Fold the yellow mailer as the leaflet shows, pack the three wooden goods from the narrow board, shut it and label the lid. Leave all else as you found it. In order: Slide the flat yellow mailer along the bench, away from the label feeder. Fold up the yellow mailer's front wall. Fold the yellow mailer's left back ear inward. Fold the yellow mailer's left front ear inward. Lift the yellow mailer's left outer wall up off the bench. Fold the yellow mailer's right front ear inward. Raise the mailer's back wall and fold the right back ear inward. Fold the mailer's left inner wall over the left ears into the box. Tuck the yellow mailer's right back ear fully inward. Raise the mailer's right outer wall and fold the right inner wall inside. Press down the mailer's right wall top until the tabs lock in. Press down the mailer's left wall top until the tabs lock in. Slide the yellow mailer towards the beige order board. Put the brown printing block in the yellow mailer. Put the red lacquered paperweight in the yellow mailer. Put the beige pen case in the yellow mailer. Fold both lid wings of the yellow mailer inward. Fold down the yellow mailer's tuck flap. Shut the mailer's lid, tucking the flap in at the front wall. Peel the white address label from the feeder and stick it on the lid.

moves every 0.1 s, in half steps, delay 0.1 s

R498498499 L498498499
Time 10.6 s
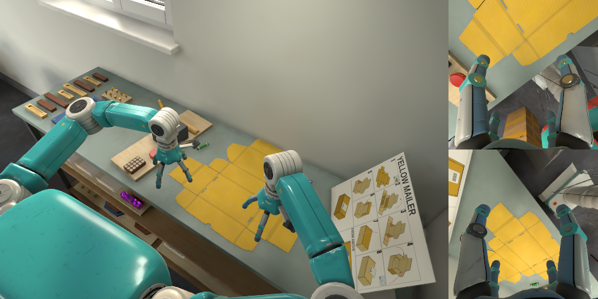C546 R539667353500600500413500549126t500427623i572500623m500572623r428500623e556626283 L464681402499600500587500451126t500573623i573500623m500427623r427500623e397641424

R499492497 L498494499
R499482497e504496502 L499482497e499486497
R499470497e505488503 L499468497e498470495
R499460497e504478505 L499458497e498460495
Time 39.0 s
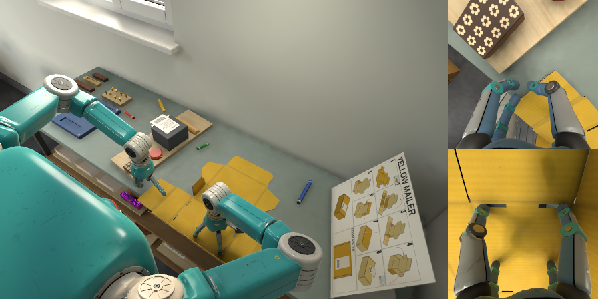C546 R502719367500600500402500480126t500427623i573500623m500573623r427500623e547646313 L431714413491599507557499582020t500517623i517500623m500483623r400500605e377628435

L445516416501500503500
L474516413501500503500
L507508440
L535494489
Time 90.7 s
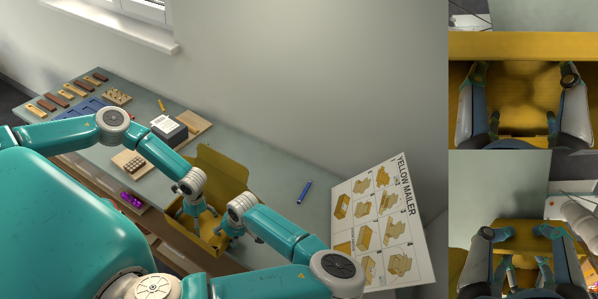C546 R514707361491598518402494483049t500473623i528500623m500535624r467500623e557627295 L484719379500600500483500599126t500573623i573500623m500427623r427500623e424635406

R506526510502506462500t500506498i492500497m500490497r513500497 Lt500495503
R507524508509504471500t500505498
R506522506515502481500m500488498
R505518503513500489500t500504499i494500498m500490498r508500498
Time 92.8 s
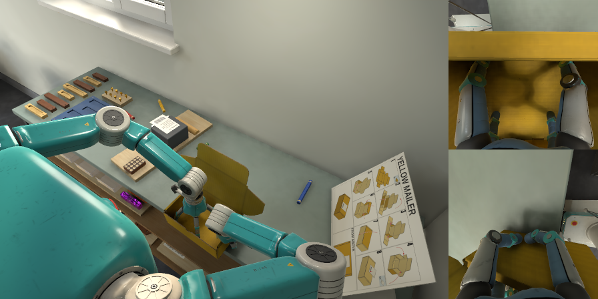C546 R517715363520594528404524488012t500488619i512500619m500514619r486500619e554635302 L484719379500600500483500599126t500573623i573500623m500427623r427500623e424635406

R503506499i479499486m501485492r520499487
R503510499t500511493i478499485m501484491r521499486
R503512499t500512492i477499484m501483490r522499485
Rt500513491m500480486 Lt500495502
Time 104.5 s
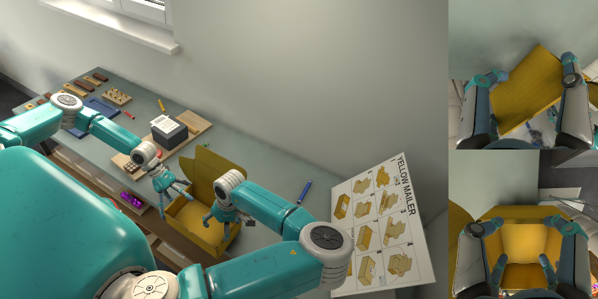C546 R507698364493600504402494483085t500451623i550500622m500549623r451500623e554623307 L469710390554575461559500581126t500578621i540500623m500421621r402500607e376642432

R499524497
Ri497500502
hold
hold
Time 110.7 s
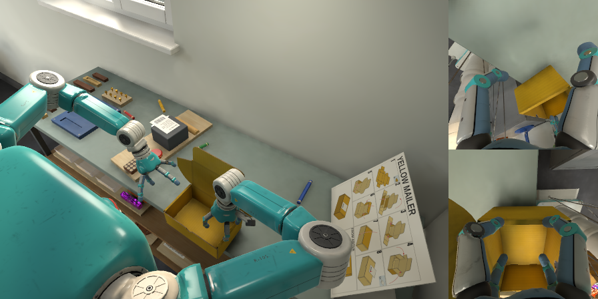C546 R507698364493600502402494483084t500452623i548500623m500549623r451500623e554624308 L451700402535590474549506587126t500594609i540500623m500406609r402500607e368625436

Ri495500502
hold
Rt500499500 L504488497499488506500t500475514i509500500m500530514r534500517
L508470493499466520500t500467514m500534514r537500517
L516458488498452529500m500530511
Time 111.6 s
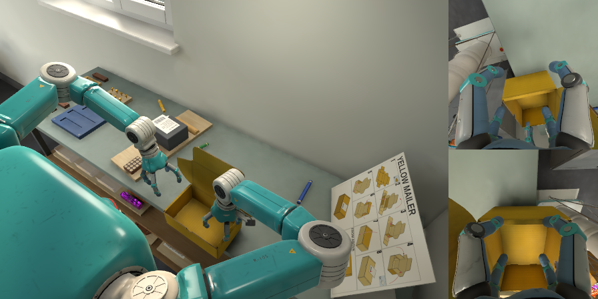C546 R507698364494600502402494483085t500451623i548500623m500549623r451500623e554624308 L457691397519597487504513599101t500559624i548500623m500445623r444500623e382617434

L579508449508474520500t500495500m500504500r505500500
Ri496500502 L572514454509484514500t500492500
L554520463505492507500t500498500i495500500m500506500r506500500
L533516477t500487500i479500497m500524497r523500497
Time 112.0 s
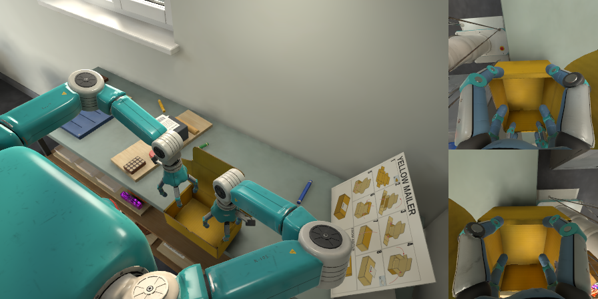C546 R507698364493600502402494483085t500451623i548500623m500549623r451500623e554624308 L472693387507600495486506599089t500553623i548500623m500450623r450500623e406616424

L515508490t500497500i499500500m500501500r502500500
L504500497500500500500t500497499i506500500m500495500r496500500
L500498500r489500501
Lt500501500
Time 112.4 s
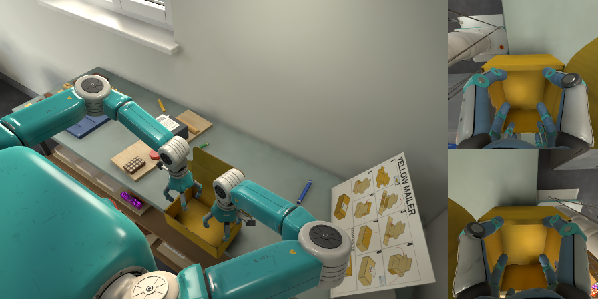C546 R507698364493600502402494483085t500451623i548500623m500549623r451500623e554624308 L475695385506600495485506599080t500548623i544500623m500455623r455500623e411618421

Rt500500499
hold
L499498502
Ri496500502
Rt500500501
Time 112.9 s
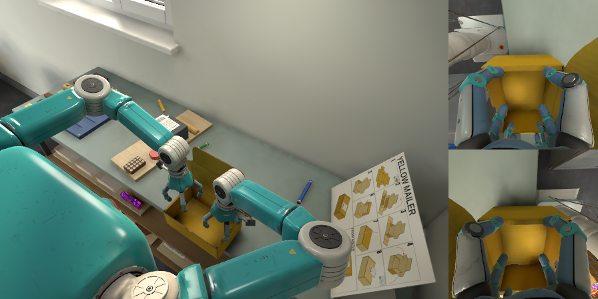C546 R507698364493600502402494483085t500451622i549500623m500549623r451500623e554624308 L475695385507600495486506599084t500549623i548500623m500452623r452500623e411618421

hold
hold
L500506500500498500500
L498512499
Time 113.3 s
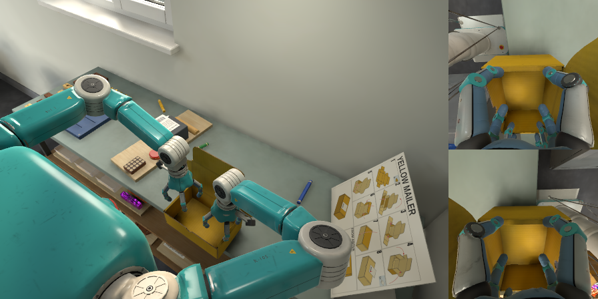C546 R507698364493600502402494483085t500451623i549500623m500549623r451500623e554624308 L475695385507600495485506599084t500549623i548500623m500451623r452500623e411618421

Rt500501500i497500502 L498508499500498500500
hold
hold
L503500499
Ri497500503 L504504497500498500500
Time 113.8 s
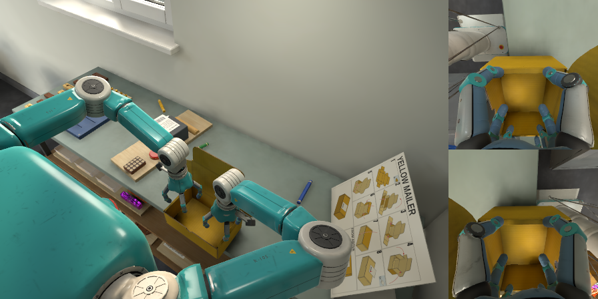C546 R507698364493600502402494484085t500451623i549500623m500549623r451500623e554624308 L475697385507600495484506599084t500549623i548500623m500451623r452500623e411619421

L504508497
L503512499
L500514500
L500516500
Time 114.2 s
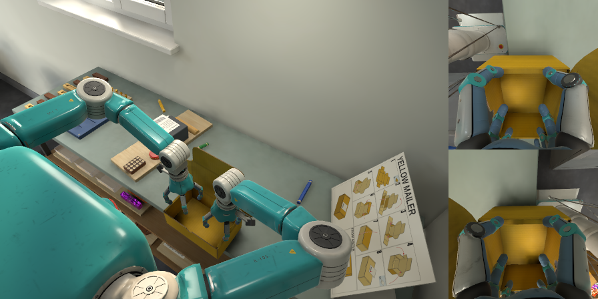C546 R507698364493600502402494484085t500451623i549500623m500549623r451500623e554624308 L475698385507600495483506598084t500549623i549500622m500451623r452500623e412621420

Ri497500502 L500520500i500500501
L498524499
L497524501t500499500i500500502
Le500508500
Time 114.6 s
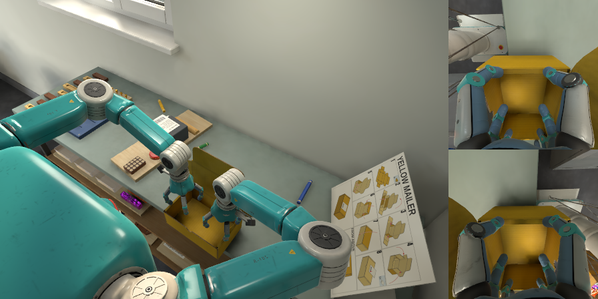C546 R507698364493600503402494483084t500452623i548500624m500549623r451500623e554624308 L476699385506600496483505598084t500549623i549500621m500451623r452500623e412621420

Ri497500501 Li500500503
L497524501497500496500
Ri498500501
hold
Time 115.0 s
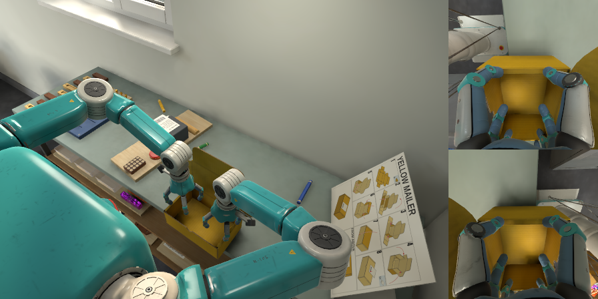C546 R507698364494600502402494483084t500452623i548500623m500549623r451500623e554624308 L476699385505600496483505598084t500549623i549500622m500451623r452500623e413620419

Rt500499500 L497520501t500503500i504500503m500496500r496500500
R500512500 L497496501499500497500t500513500i514500503m500487500r487500500
R500510500 L504472497500500500500t500525499i526500501m500480500r480500500
Ri498500502 L524466485505500503500i527500497m500480500r480500500
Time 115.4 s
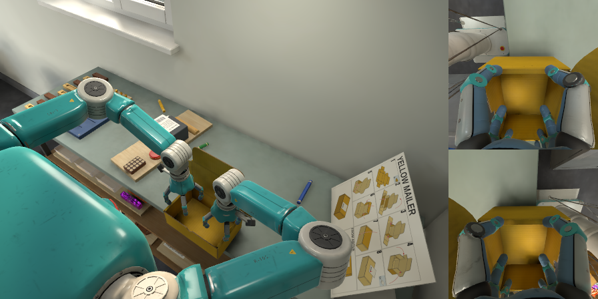C546 R507698364493600502402494483085t500451623i549500623m500549623r451500623e554624307 L475698385504600495483505598099t500557623i557500625m500444624r444500624e413620419

Ri498500502 L536480474508500506500t500512499i513500497
L536518471506500506500t500503500i501500499
L529556479t500499501
L516580488502500501500t500499501
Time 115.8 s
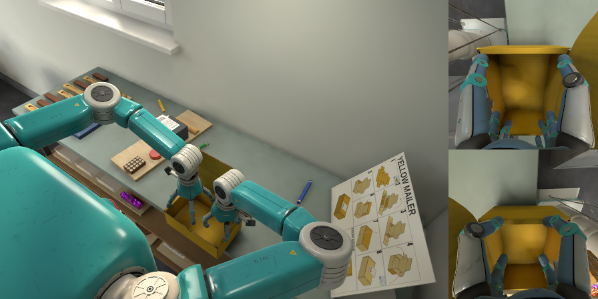C546 R507698364493600503402494484085t500451623i549500623m500549623r451500623e554624307 L482698380500600499483501599126t500574622i574500623m500427623r428500623e420619413

L506586497e514550478
L500572500
R498510499 L500556500
R498500499t500501500 L501542498
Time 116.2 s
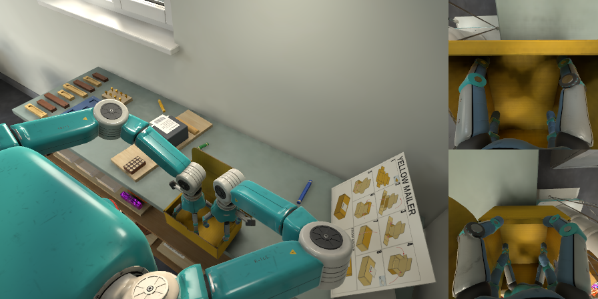C546 R507698364493600503402494484085t500451623i549500623m500549623r451500623e554624307 L483713379500600500483500599126t500573623i573500623m500427623r428500623e424630408

R499492497 L500532500
R500492500i497500501 L498516499
R500494500i499500500
Ri501500499 Li499500501
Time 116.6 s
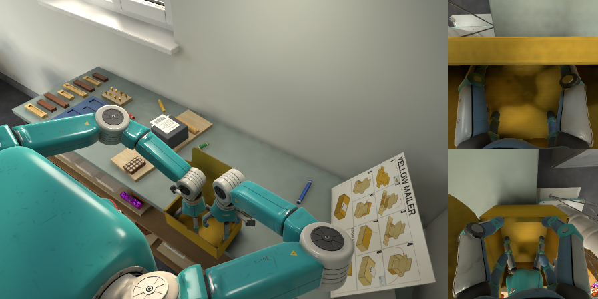C546 R507697364493600505402494483084t500452623i547500625m500549623r451500623e554623306 L483719379500600500483500599126t500573623i574500623m500427623r427500623e424634407

L498510499
Ri502500499 Li498500501
R500504500 Lt500499500
R499512502
R497516501
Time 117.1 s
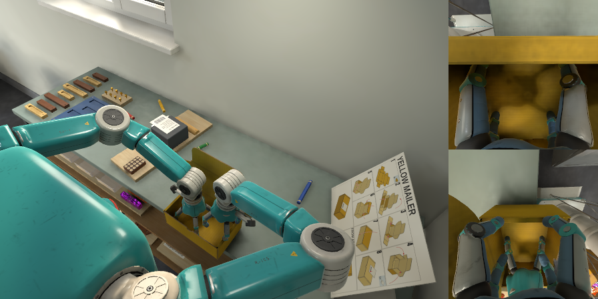C546 R507698364493600505402494484084t500452623i549500623m500549623r451500623e554624306 L484719379500600500483500599126t500573623i574500623m500427623r427500623e424634406

R498522499
R501526498i499500501 Li498500501m500502500
R501532498 Lt500499501i497500501
R502538496t500499500i498500502e497518501 Lr500500499
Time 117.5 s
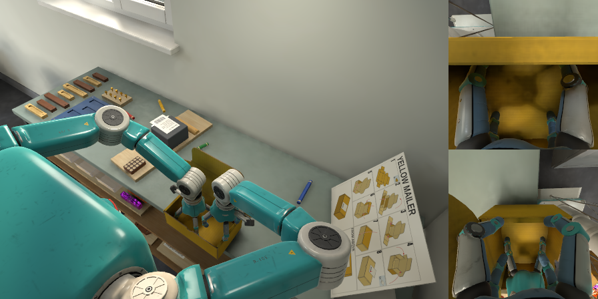C546 R507698365494600504401495484084t500452623i550500622m500549623r451500623e554624307 L483719379500600500483500599126t500573623i573500623m500427623r427500623e424634406

R502542496
Rt500499501i497500503 Lt500498501
R504500502500500500500t500500501i496500504m500499500r501500500 L504500502m500501501r501500500
Lr501500501
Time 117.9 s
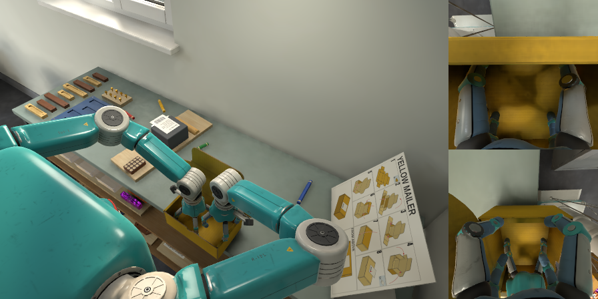C546 R507699364496600503401497484084t500452622i550500621m500549623r451500623e553624309 L483719379500600500483500599126t500573623i573500623m500427622r427500622e424635406

hold
R499504497i498500501 Lm500502501
Ri499500500 Lm500502501
R499502497504500505500
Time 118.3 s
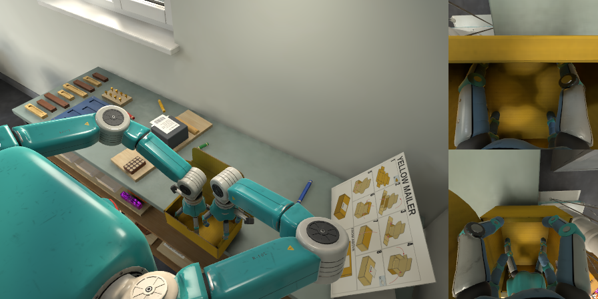C546 R507698365496600502401497484084t500452623i548500624m500549623r452500623e553623310 L484719379500600500483500599126t500573623i573500623m500427623r427500623e424634406

R499496493508500506500 Lt500499500i497500502
R498490490507500508500
R500486491506500506500
R502484496i501500500 Lm500502501
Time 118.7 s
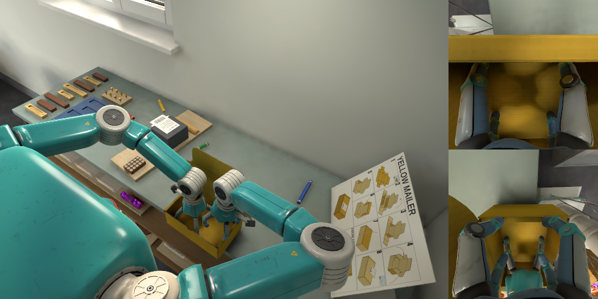C546 R507697364492600505402493484084t500452623i547500624m500549623r452500623e554623306 L484719379500600500483500599126t500573623i573500623m500427623r427500623e424634406

R501490498
hold
Li497500501r500500501
hold
R500488500t500493500i507500500m500507500r493500500 L500504500m500502501
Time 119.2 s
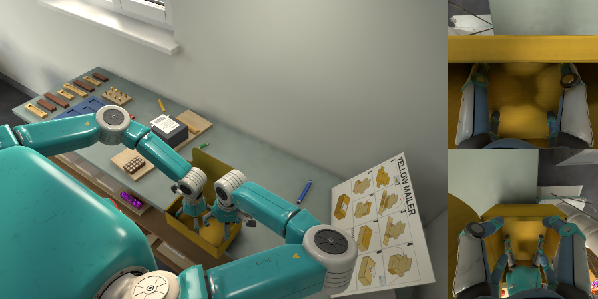C546 R507696364492599507402493483084t500452623i548500623m500549623r452500623e555622305 L484719379500600500483500599126t500573623i573500624m500427623r427500623e424634406

R500464500t500492500i509500500m500508500r492500500 L500510500r501500500
R506450501498500499500 L500516500i496500500
R521464507496500498500
R540482514497500496500 L498514508
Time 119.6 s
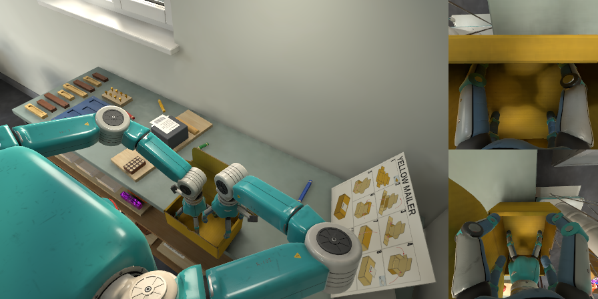C546 R508688364492600506402493484098t500444623i556500624m500556623r445500623e555619304 L484719379500600500483500599126t500573623i574500622m500427623r427500623e424635406

R555488520496498495500r499500500 L500514525m500503502
R561484521494498494500 L501514548i496500502
R564484525495498493500 L501514571499498502500m500504502
R559486525497498494500 L499514583
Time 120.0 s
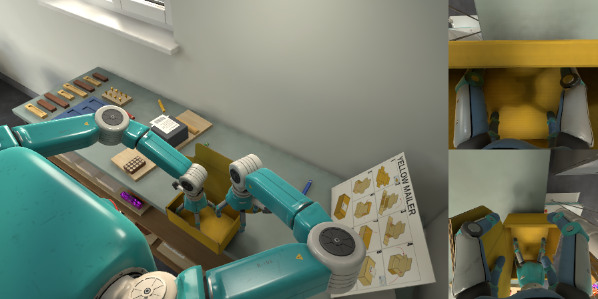C546 R520685368496600503402496483099t500444623i557500624m500556623r444500623e555616303 L485719385500600500483500599126t500572623i573500622m500425623r427500623e423635407

R549488519496498495500 L497514587500496500500i496500502m500506501
R534490513497498496500 L497514587i496500502
R515496506 L498514585m500507502
R504498502 L498514585500498500500e495514502
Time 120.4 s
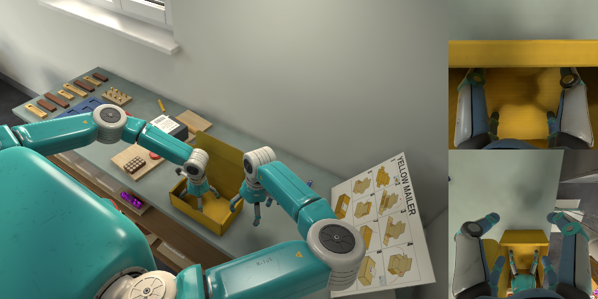C546 R529683371499600501402499481099t500444623i557500624m500556623r444500623e555615304 L486719401500600500481500598126t500572623i573500623m500426622r427500623e420636410

L498514585t500501500i496500502e496514498
L497514587498498499500m500507503e498520495
L498514585
L499514579500498500500i496500502m500507503r502500501
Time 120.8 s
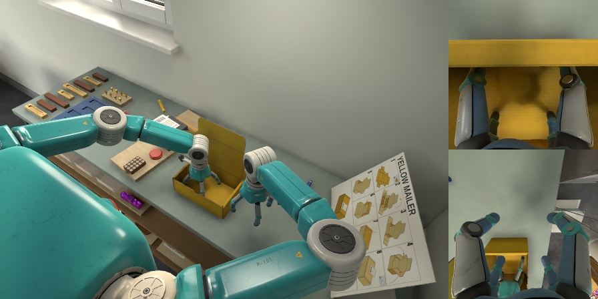C546 R529683371499600501402499481099t500444623i557500624m500556623r444500623e555615304 L486719418500600500480500598126t500572623i573500623m500426622r427500623e420638410

L497514564t500501500m500507503
L495514547m500508503
L493514526t500502499
Lm500508503
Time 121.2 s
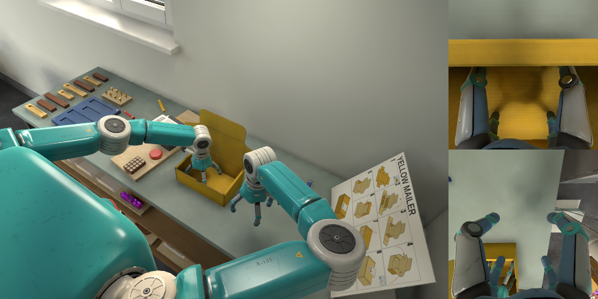C546 R529683371499600501402499481099t500444623i557500624m500556623r444500623e555615304 L487719429500600500480500598126t500572624i573500623m500426623r427500623e424641403

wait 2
Lm500509503
hold
R501500503 Lt500502500r503500501
R500500504
hold
Lt500502499
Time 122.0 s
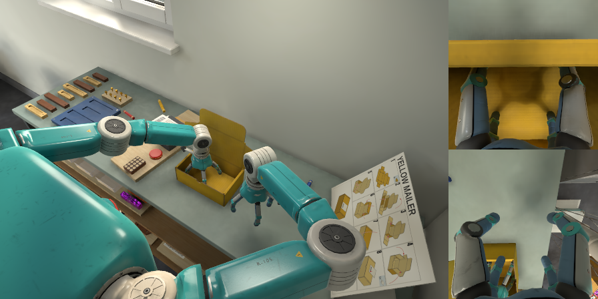C546 R529683371499600501402499481099t500444623i557500624m500556623r444500623e555615304 L487720429500600500480500598126t500573623i573500623m500427623r427500623e425642403

hold
L494512508
L494488508m500509504
L494454506
L498410504t500500499i498500500m500504502r501500500
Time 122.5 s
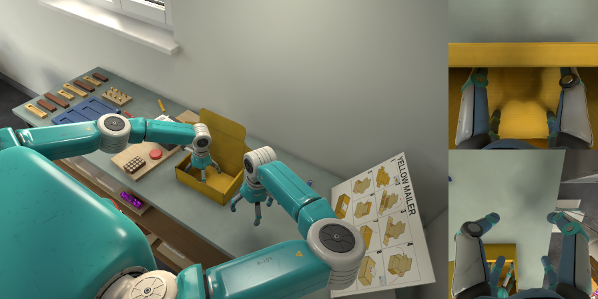C546 R530684372499600501402499481099t500444623i557500624m500556623r444500623e555615304 L486718430499600500480500598126t500574623i570500624m500432625r428500624e423641405

L497378496t500499500i502500498m500496498r499500499e475416550
L481378506500494500500i503500498m500493497
L456396522498488499500t500499501
L426432542498482499500i502500500r499500500
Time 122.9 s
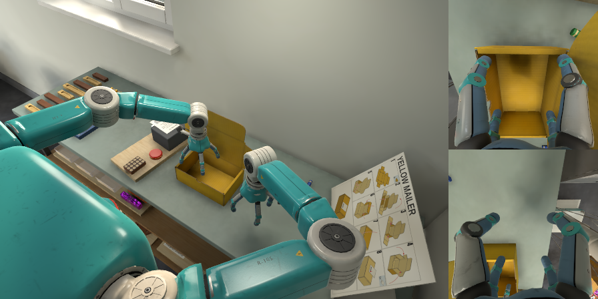C546 R530684372499600501402499481099t500444623i557500624m500556623r444500623e555615304 L484694432500600501477499597126t500574623i571500623m500430624r428500623e417625416

L401468554500476500500e406468561
L389488559500474500500e401478554
L387492562498472499500e400480544
L387494562497472501500
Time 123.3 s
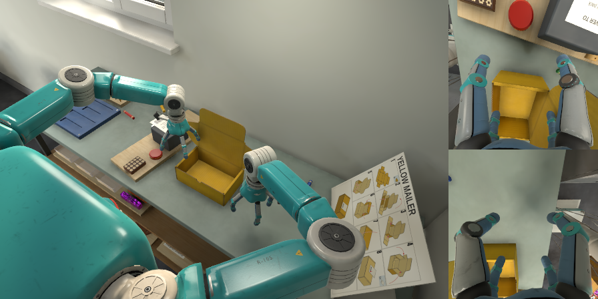C546 R529684372499600501402499481099t500444623i557500624m500556623r444500623e555615304 L463688444500600500460500591126t500573623i573500623m500428623r427500623e397616429

L388494561499472502500
L405494551500476500500
L427494540500482500500
L458496523500490500500
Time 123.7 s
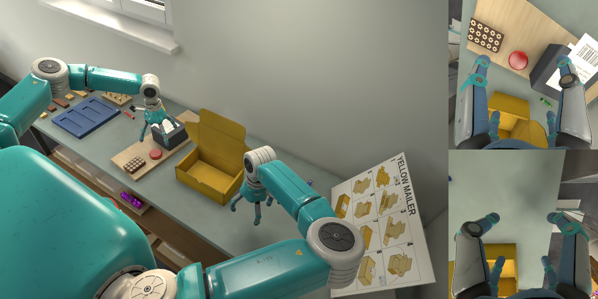C546 R529684372499600501402499481099t500444623i557500624m500556623r444500623e555615304 L441687456500600500443500582126t500573623i573500623m500428623r427500623e376614435

hold
L498498499
hold
hold
hold
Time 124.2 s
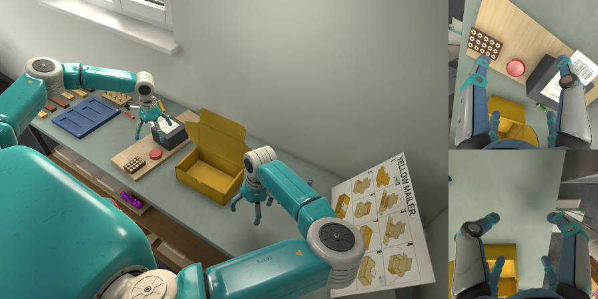C546 R529684372499600501402499481099t500444623i557500624m500556623r444500623e555615304 L438687459500600500440500580126t500573623i573500623m500428623r427500623e371614435

hold
L499496497
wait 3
L496496498
R497496501 B500500498
L496498500 B500500496
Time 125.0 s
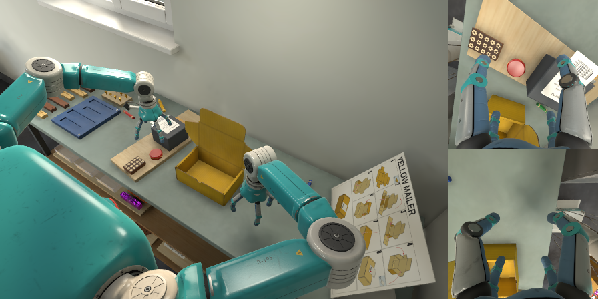C546 R529684372499600501402499481099t500444623i557500624m500556623r444500623e555615304 L437687458500600500440500580126t500573623i573500623m500428623r427500623e371613435

R498498504 L496498500 B500500493
R498498504500498500500 L494498499500498500500 B499500491
R496496503 L492496498e500492500 B499500489
R494496506500498500500 L488496498500498500500 B500499488
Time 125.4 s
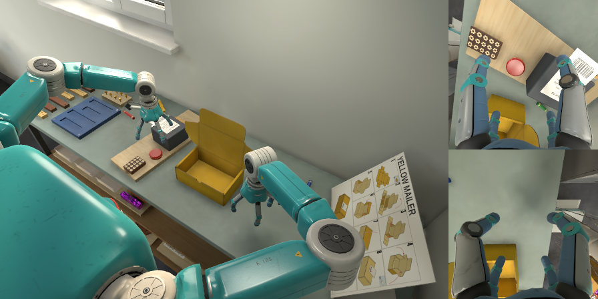C546 R530684371499600500402499482099t500444623i557500624m500556623r444500623e554615303 L438687458500600500441500581126t500573623i573500623m500428623r427500623e372613436

R493498512500496500500 L486496501500496500500 B500499486
R493498517 L480500503 B499498485
R491496518501496498500 L476498503500496500500 B499498484
R490496519501494498500 L472496501500494500500 B499497484
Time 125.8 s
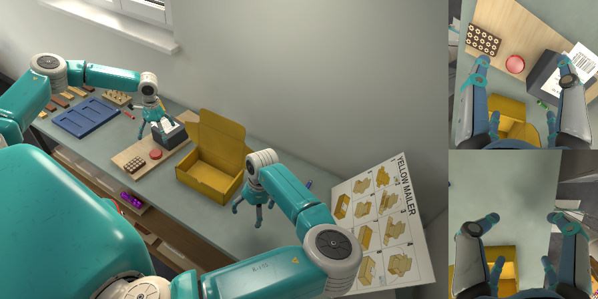C546 R530684370499600500401499484099t500444623i557500624m500556623r444500623e553616301 L440687458500600499443500582126t500573623i573500623m500428623r427500623e374612438

R490498522500494500500 L471496503500494500500 B499496483
R490498524500494500500 L469498504500494500500 B499495481
R488498523500494500500 L470496502500494500500 B499495479
R489498526500492500500 L467496503500492500500 B499494478
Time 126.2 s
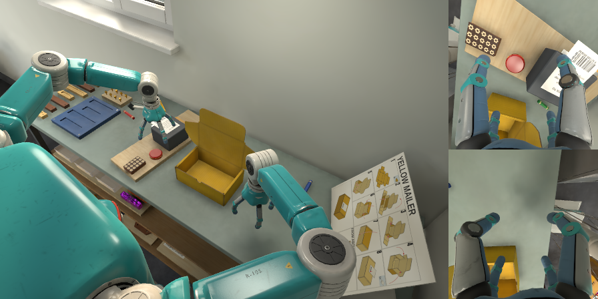C546 R531684369499600500401500484099t500444623i557500624m500556623r444500623e550616299 L441687458500600499443500582126t500573623i573500623m500428623r427500623e374611441

R488496527500492500500 L464498504500492500500 B499493477
R487496529500492500500 L461498504500492500500 B499492477
R486496531500492500500 L461498504500492500500 B499491476
R486498531500492500500 L460496503500492500500 B499490474
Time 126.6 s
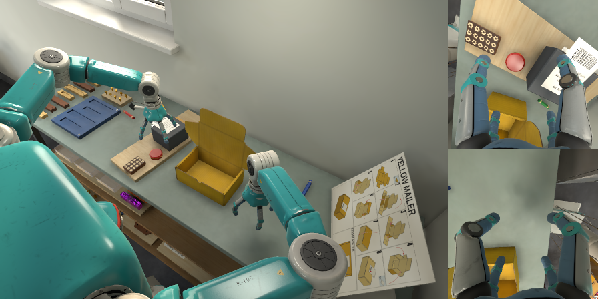C546 R531684368499600500401499484099t500444623i557500624m500556623r444500623e546617297 L442687458500600499443500582126t500573623i573500623m500428623r427500623e374610444

R486498531500492500500 L459496505500492500500 B499489474
R485498533500492500500 L459498505500490500500 B499488473
R484496534501490498500 L457498504500490500500 B500487472
R483496532501490498500 L457498504500492500500 B501486471
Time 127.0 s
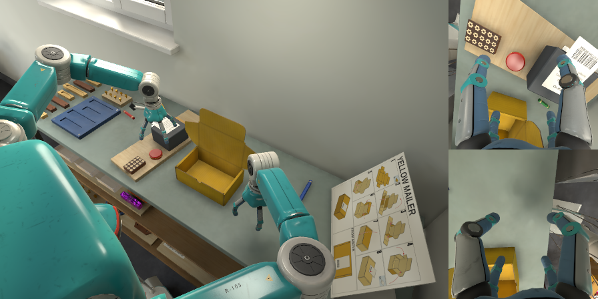C546 R531684368499600500401499485099t500444623i557500624m500556623r444500623e541618296 L442687458500600500443500582126t500573623i573500623m500428623r427500623e374609447

R485498533500492500500 L456498506500492500500e463484496 B501485474
R482498538500490500500 L452498506500490500500e459486496 B501484474
R480496537502490501500 L450494505500490500500 B501483472
R483496532502490501500 L455496503500490500500 B501482473
